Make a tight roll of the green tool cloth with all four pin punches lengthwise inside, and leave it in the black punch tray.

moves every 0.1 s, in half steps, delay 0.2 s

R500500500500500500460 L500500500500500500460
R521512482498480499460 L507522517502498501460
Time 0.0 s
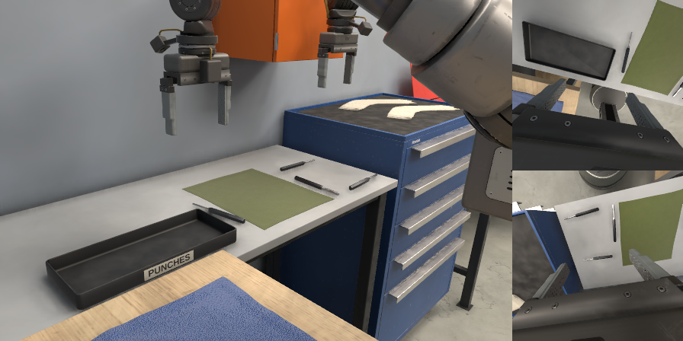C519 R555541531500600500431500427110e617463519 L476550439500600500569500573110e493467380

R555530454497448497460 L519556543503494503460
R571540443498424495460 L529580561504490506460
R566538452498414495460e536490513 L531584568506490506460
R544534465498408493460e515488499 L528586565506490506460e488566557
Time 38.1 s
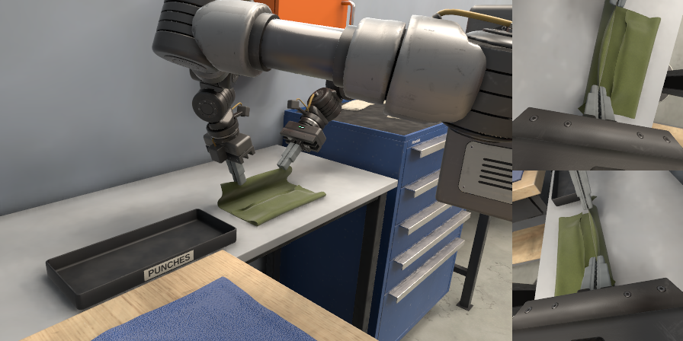C519 R522591508446565447430500571002e617520553 L497592482526593527571501430002e480506406

R571506428513498488500 L572508428
R567522431514498486500 L569520431e489510466
R560528439512498485500 L563528438e490514473
R553534447 L553534447e493522483
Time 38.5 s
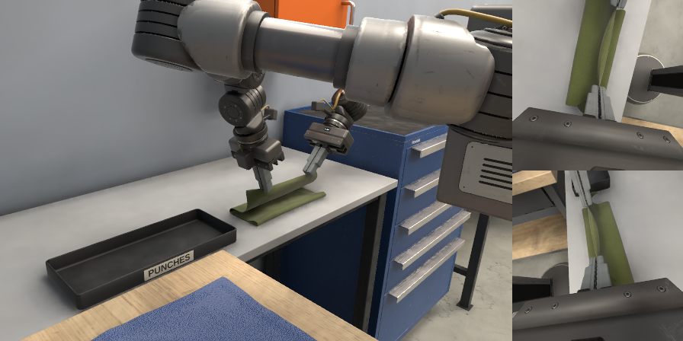C519 R537591493450572451430499571002e622516555 L512591467526593527571501430002e475506394

R545538457503500497500 L545538457
R535532468 L535530468
R528526476 L526524475
R517516483 L517516483
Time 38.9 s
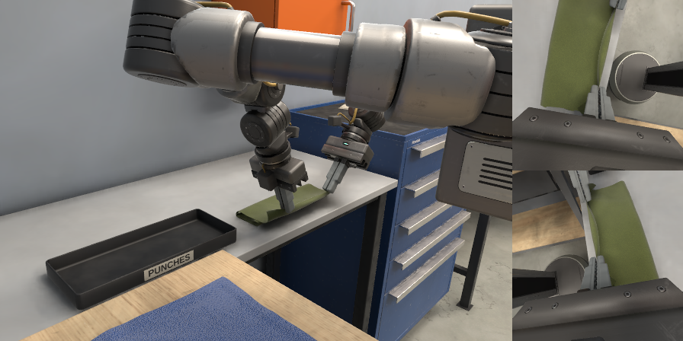C519 R547598482454576455430500571002e620518554 L522598457526593527571500430002e474510390

R511512487 L513512488
R507506492 L507506492
R503502497
hold
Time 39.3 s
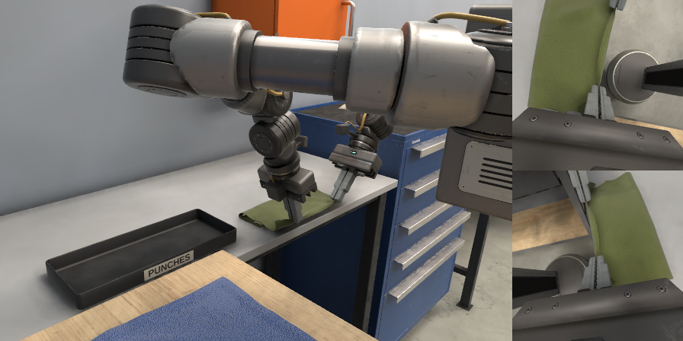C519 R551601479454576455430500571002e620522554 L526602453526593527571500430002e473513389

hold
R500500500500500500540 L500500500498500499540
R500500500500500500540 L500500500500500500540
R500500500500500500540 L500500500500500500540
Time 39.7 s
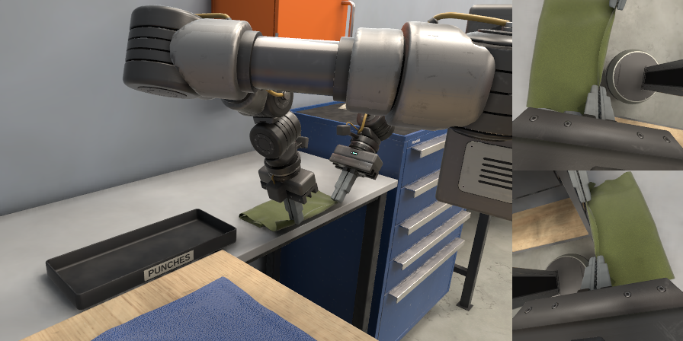C519 R551601479454576455430500571002e620523554 L526602453526593527571500429002e473514389

R500500500500500500540 L500500500500500500540
R500500500500500500540 L500500500500500500540
R500500500500500500540 L500500500500500500539
R500500500500500500532
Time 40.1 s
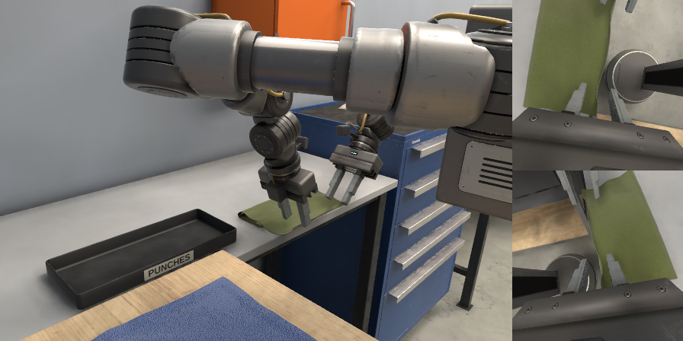C519 R551601479454576455430500571040e620523554 L526602453527593526571500429042e473514389

hold
hold
hold
R499490504 L495490502
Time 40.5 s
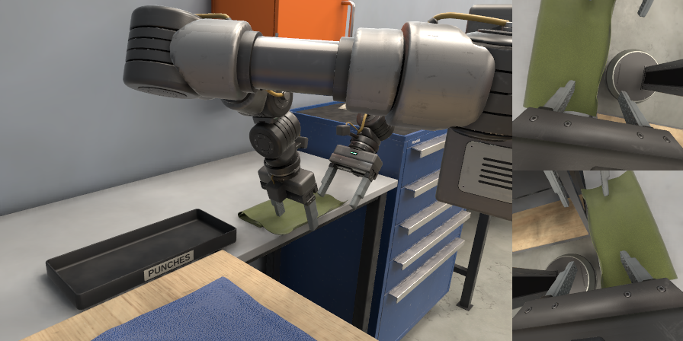C519 R551601479454576455430500571080e620523554 L526602453527593526571500429079e473514389

R493474513e501468503 L487474508
R485464529e507460505 L471464515
R477466545 L456466522
R469474563 L438474531e500474494
R462486576 L423486538e502482501
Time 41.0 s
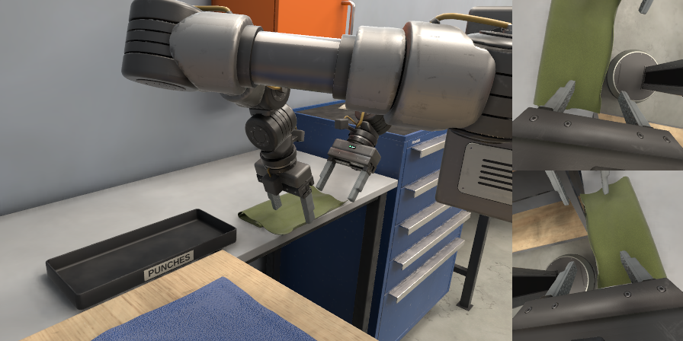C519 R549597482454576455430500571080e621518555 L523598455527593526571500429079e473511388

R462494576 L424494539
R470498559 L442498530
R480498538 L462500518
R490498516 L483500507
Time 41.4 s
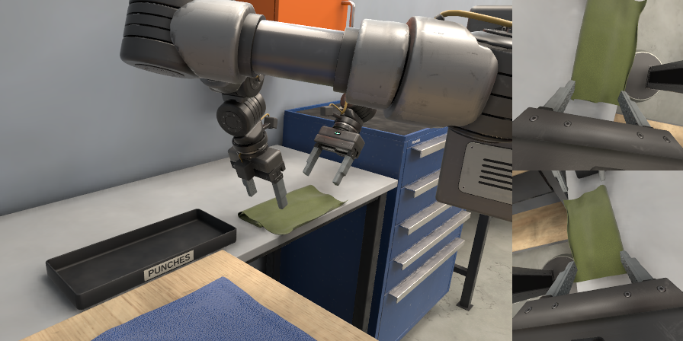C519 R542593496454576454430500571080e624514556 L508594462527593526571500429079e474507388

L496500501
hold
hold
hold
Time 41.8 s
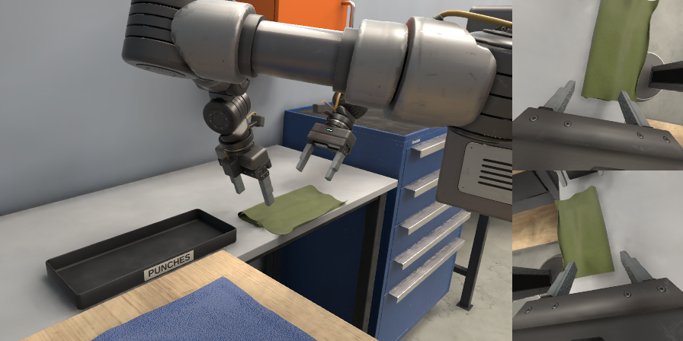C519 R540593501454576454430500571080e624514556 L503594464527593526571500429079e474507389

R499524497 L497524497
R498546493501500498500 L494546494500502500500
R498552493 L494550494
R499542497 L496540499
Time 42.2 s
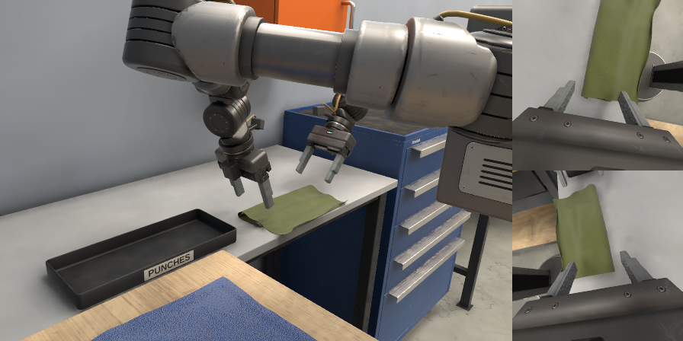C519 R540596501454576455430500571080e624515556 L503597464526593526571500429079e474508389

R502532501 L500530500
R503520499 L503520499
R503510499 L503510499
hold
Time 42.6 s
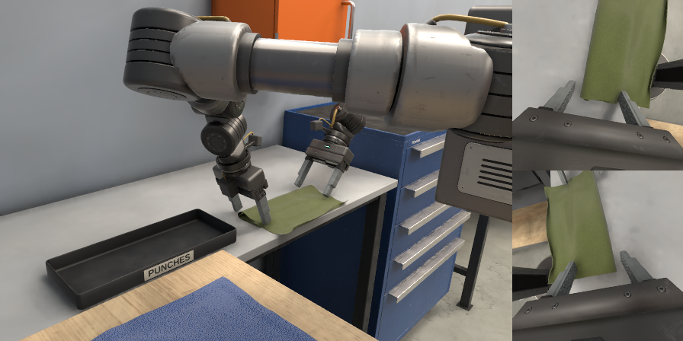C519 R539604500455577455430500571080e622521555 L502605464527593526570500429079e473514390

R500504500
hold
hold
R500504500500502500460 L500502500502500501460
R500504500502502501460 L500502500502500501460
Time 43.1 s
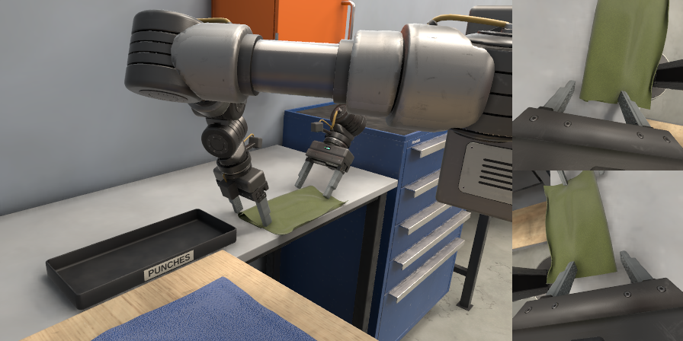C519 R539605500455577454430501571080e621522555 L502605464527593526570500429079e473515390

R500502500502500501460 L500502500500500500460
R499504502502500501460 L500502500499500502460
R499504502500500500490 L499502502499500502490
R499504502501500498490 L499502502500500500490
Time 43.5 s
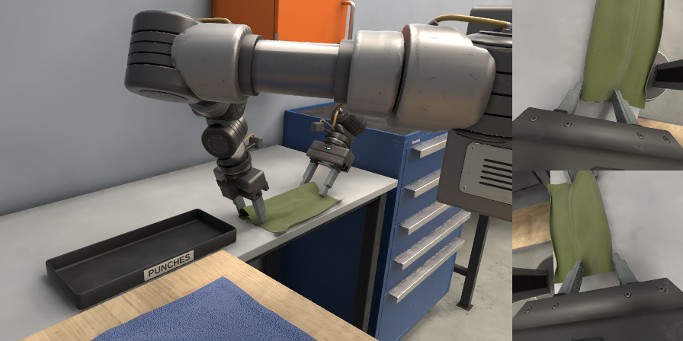C519 R539605500454576455430500571044e622522555 L503605463527593526570500429047e473515390

R499504502503500499490 L498502499500500500490
R499504502502500501490 L498502499500500500490
R501504503500500500490 L498502499500500500490
R501504503501500498491 L498502499500500500490
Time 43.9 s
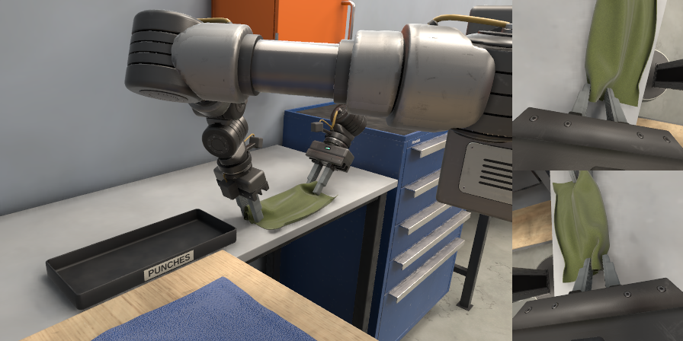C519 R539605500454577455430500571019e621522555 L503605463527593526570500429021e473515390

R501504503501500498495e498494499 L498502499500500500490
R501504503501500498495e498494499 L498504499500500500495
R501504503501500498495e498496499 L498502499499500502495
Re498498499
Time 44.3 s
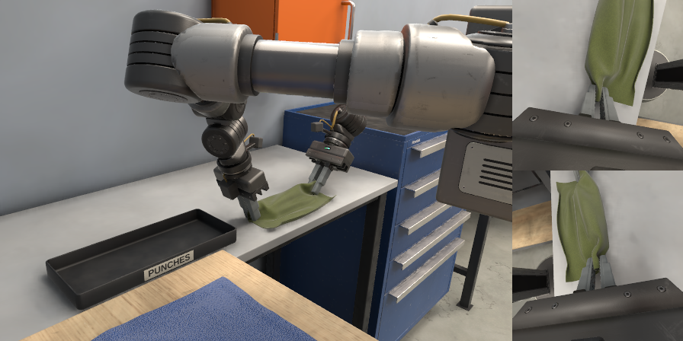C519 R539605500454576454430500571010e621522555 L503605464527593527570500429007e473515390

hold
hold
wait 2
R501484503 L498484499
R499462502 L500462500e499466496
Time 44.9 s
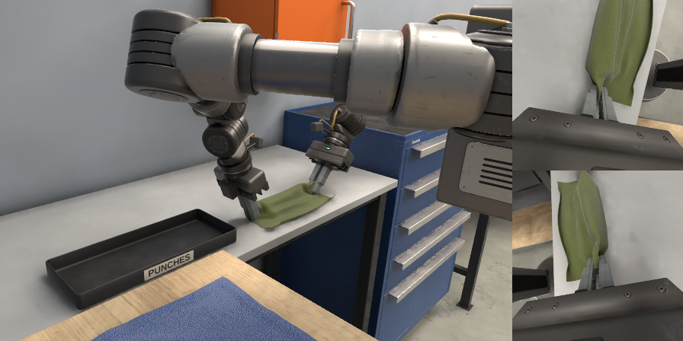C519 R539605500454576454430501571007e621521555 L503605464527593526570500428007e473515390

R499442502502500501500 L499442502
R497430501 L499430502500500500500
R497424503 L497424501
R494422500 L492422499
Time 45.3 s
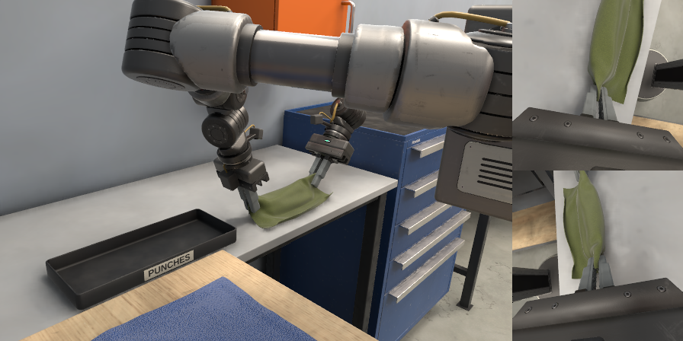C519 R539598500455577455430501571007e622517555 L502599464526593526570500429006e473510389

R479432488 L475430487
R461444473e462460482 L458442474
R440456459e439466474 L442456460e499466451
R428466451e429478468 L429468449
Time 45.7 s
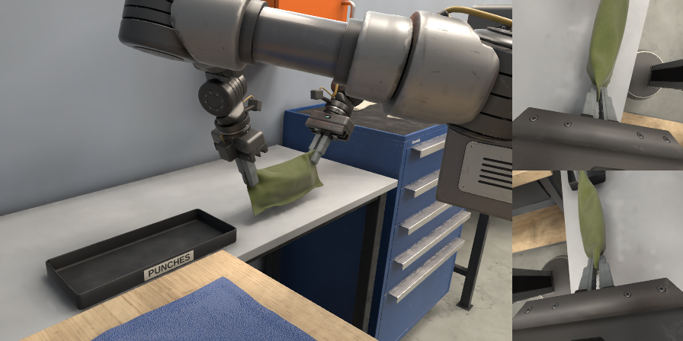C519 R537583500454577455430500571007e622508555 L500584463526593526570500429006e474501386

R422478444497500501500e424494464 L422478444497500501500
R419488441497500503500e421500459 L417488441496500505500
R417498441497502503500 L415496440494500504500
R415498440497502503500 L415498440494500504500
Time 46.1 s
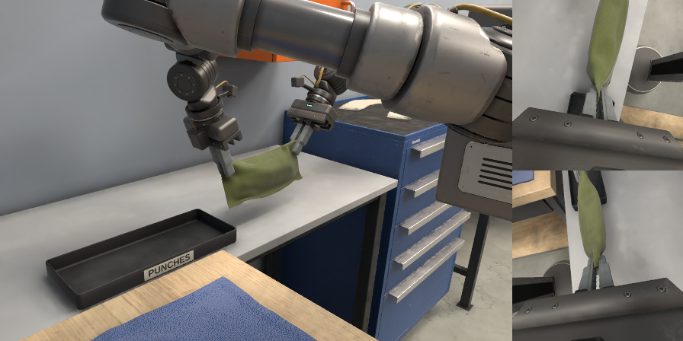C519 R523576490455576454430501571007e608503548 L486577454526593526570500429006e473495375

R415498440496500505500 L413500439494500506500
R415500440 L413500439495500507500
R415500440498500506500 L415498440495500507500
R415498440498502506500 L416498438494500506500e503488492
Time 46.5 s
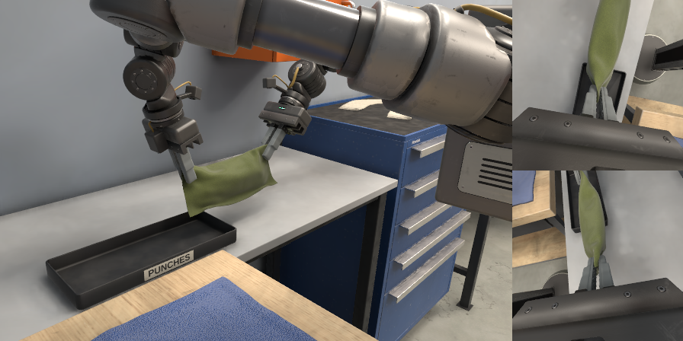C519 R505575477453574453430501571007e591505538 L468576442523595522570500429006e473494369

R415498440496502505500 L415498440494500506500
R417500442 L415498440495500507500e498506506
R421504446499500504500 L422502444496500505500
R429508449 L430508445
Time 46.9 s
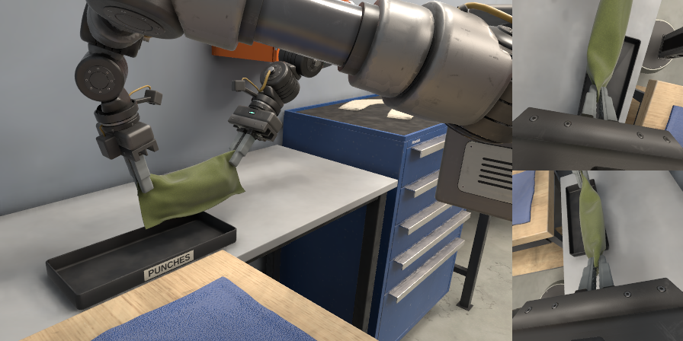C519 R487575465451572451430501571007e577509524 L450576429520596519570500428006e474493367

R440512453 L439510451
R447514458499502502500 L447512458
R458512468 L458510468
R470510477 L471508475
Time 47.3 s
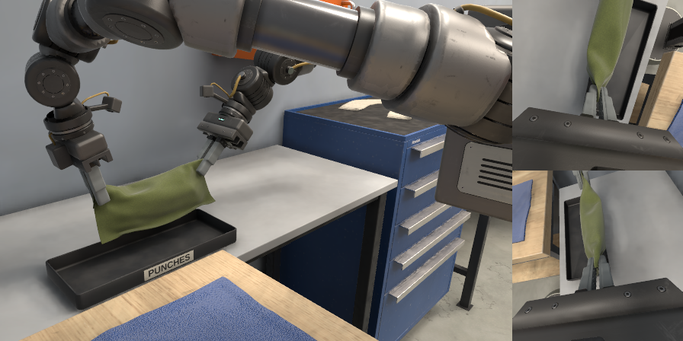C519 R472577454451571450430501571007e566512507 L435578418518597518570500428006e473496369

R486504491 L484502486
R496500499
L502496501499500502500
hold
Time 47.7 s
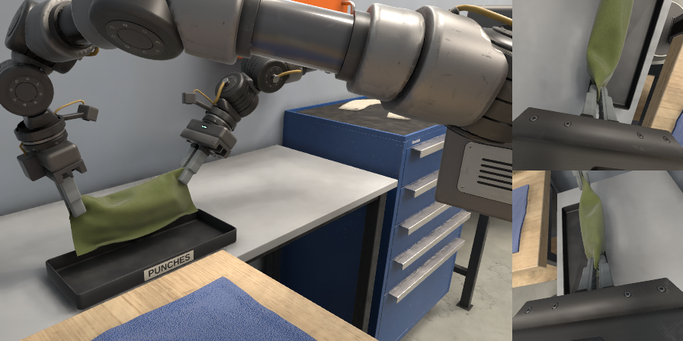C519 R465579448450571450430501571007e561516497 L428580412518597518570500428006e473498372

hold
hold
R499522502 L498520499
R499542502 L498540499
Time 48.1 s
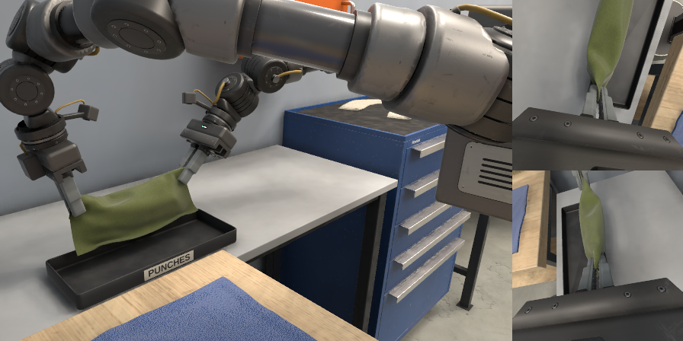C519 R465579448450571451430500572007e561516497 L428580413517597517570500428006e473498372

R506550494500498500500 L506548494
R513542488 L514542486500498500500
R525538479 L522538474
R530534475 L527534472
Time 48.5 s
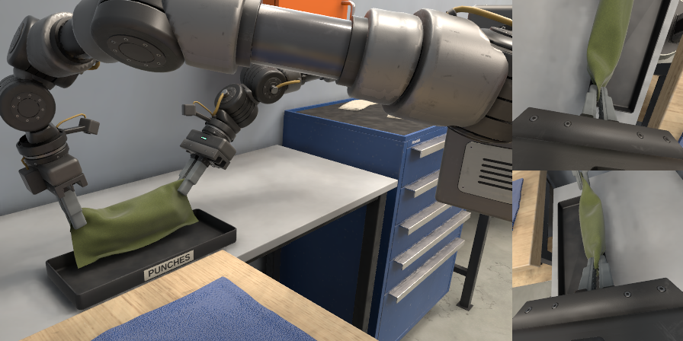C519 R465586448450571450430500571007e561520496 L428587412517597517570500428006e472502372

R530532475 L528530474
R525530477 L525528477
R521528482 L520528480
R519528483 L518528481
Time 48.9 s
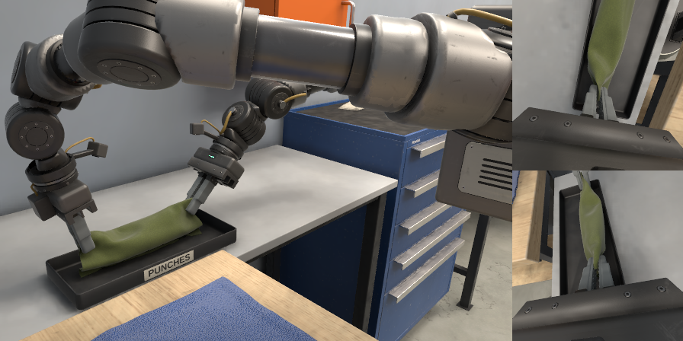C519 R470594443450571450430500571007e562525498 L433595407517597517570500429006e471506362

R515524488 L515524486
R512524491 L512522490
R508518494 L506518494
R506512496 L504514495
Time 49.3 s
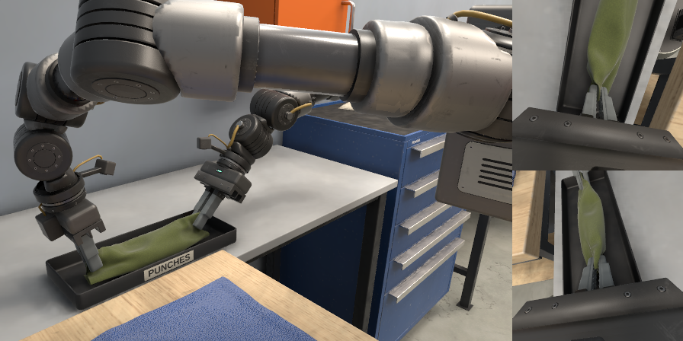C519 R473600439450571450430500571007e562529498 L437601403517597517570500429006e471509356

R503508499
hold
hold
hold
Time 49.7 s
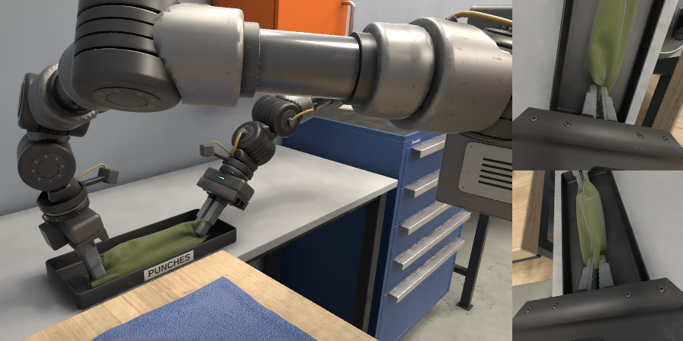C519 R474603439450571450430500571007e563531498 L438604403517597517570500429006e471510355

R501502498500500500540 L500502500500500500540
R501502498500500500540 L501502498500500500540
R502502501501500498540 L501502498498500499540
R502502501501500498540 L500500500498500499532
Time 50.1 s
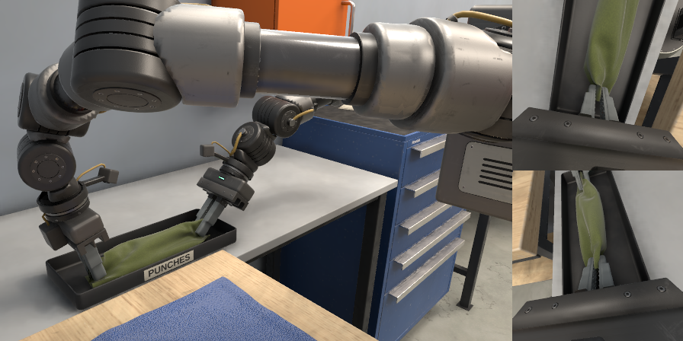C519 R474603439450571450430500571007e563531498 L438604403517597518570501429016e471510355

R500500500500500500534
hold
hold
hold
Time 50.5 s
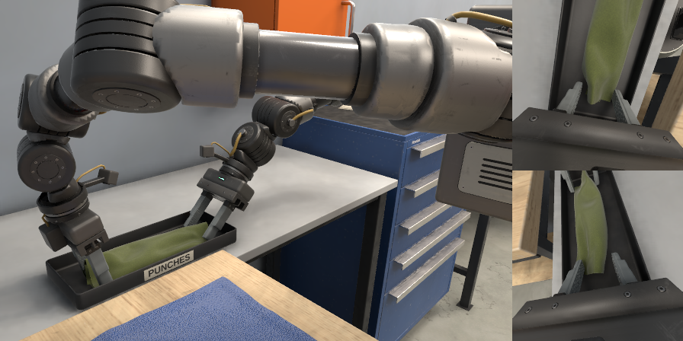C519 R474603439450571450430500571056e563531498 L438604402517597517570500429055e471510355

R502496501 L498494499
R505480504 L495480496
R509460510 L492460493
R515440512 L490442486
R521428514 L490428480
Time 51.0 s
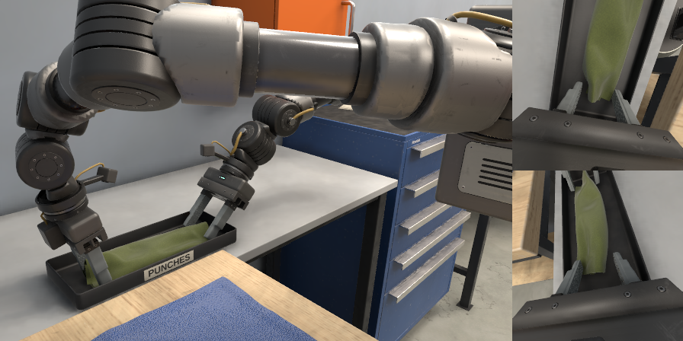C519 R475602439450571450430500571057e563530499 L437603402517597517570500429055e471509355

R530416511 L492418469
R535414508 L492416463
R532428505 L494430468
R524450504 L497450478
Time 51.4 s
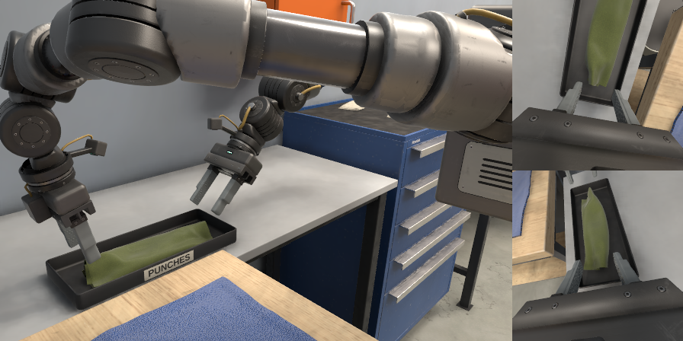C519 R479588441450571451430500571057e565520507 L435588398517597517571500429055e473502352

R512476502 L498476489
hold
L500500500500500500500
hold
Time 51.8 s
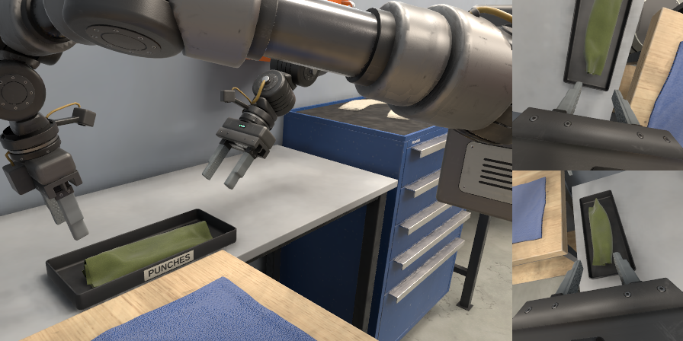C519 R484576442450571451430500571057e568512512 L434577393517597517570500429055e474497349

hold
hold
hold
hold
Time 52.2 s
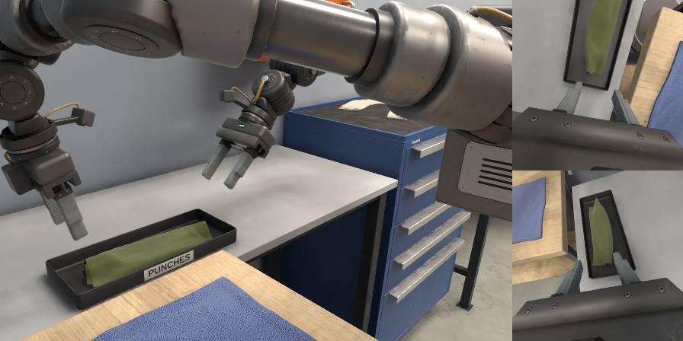C519 R484577442450571450430500571057e568512512 L434577393517597517570500429055e474496349

hold
hold
hold
hold
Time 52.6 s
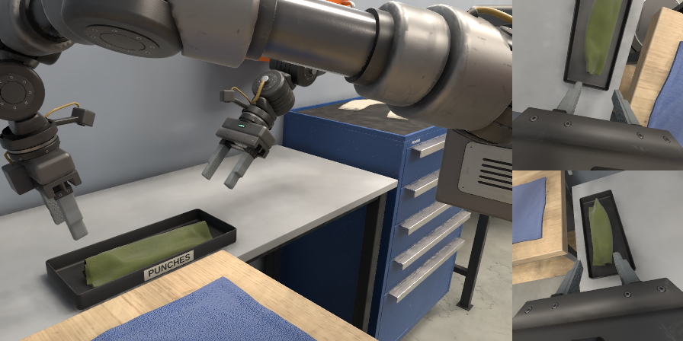C519 R484577442450571450430500571057e568512512 L434577393517597517570500429055e474496349

L500500500
hold
hold
hold
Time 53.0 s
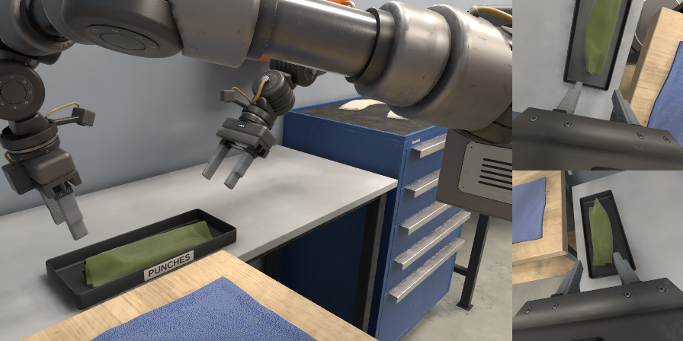C519 R484577442450571450430500571057e568512512 L434577393517597517570500429055e474496349

done
